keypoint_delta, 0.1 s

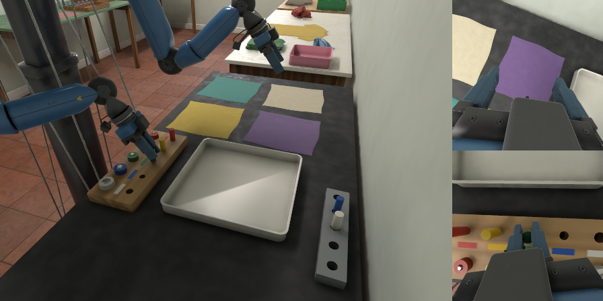R -217 522 728, 50 86 -6, -11 0 -99, 17. L 181 344 1000, 57 82 -8, -14 0 -99, 92. Base. Camera 594, 0 58 82, 100 0 0

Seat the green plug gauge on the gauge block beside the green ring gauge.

R499504500499500493501501507 L500500500 B500500500
